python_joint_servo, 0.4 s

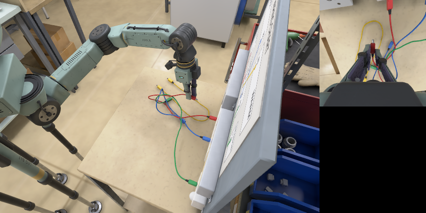R joints -40 103 74 86 -103 -96 -4, 793 -77 96, 12 -15 -98, -72 -69 2, 11. Torso joints 617. Base. Camera 569 -545 716, 12 58 -81, 96 -26 -4
arm.servo_j([-0.694, 1.800, 1.290, 1.495, -1.792, -1.672, -0.061])
arm.gripper.move(0.011)
torso.move(0.617)
base.move(0.000, 0.000, 0.000)

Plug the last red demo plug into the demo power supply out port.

arm.servo_j([-0.516, 1.794, 1.379, 1.134, -1.696, -1.632, 0.004])
arm.gripper.move(0.000)
